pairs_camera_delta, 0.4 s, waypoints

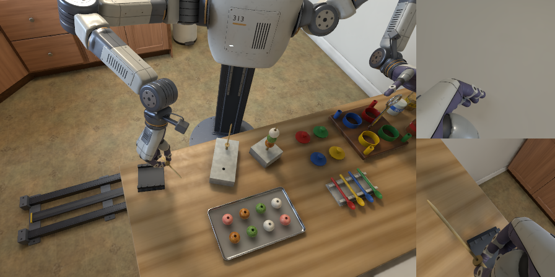R -128 67 757, 28 48 83, -70 70 -16, 0, tips 15 37 125, 16 57 126, 7 44 71, -10 40 63, -22 39 57. L 561 -119 690, -56 69 -46, -76 -20 62, 96, tips 15 12 123, 21 -106 124, 4 -106 125, -13 -107 122, -28 -104 102. Base. Camera 755, 5 -58 -81

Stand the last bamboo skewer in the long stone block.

R: position x=+71 y=+7 z=-5 rotation rx=-13.7 ry=+5.4 rz=-22.6 thumb thumb_x=+0 thumb_y=+4 thumb_z=+0 index index_x=+0 index_y=-2 index_z=-1 middle middle_x=+0 middle_y=+0 middle_z=+0 ring ring_x=+0 ring_y=+0 ring_z=+0 little little_x=+0 little_y=+0 little_z=+0 | L: position x=+0 y=+0 z=+0 | base forward=+0 left=+0 turn_left=+0.0
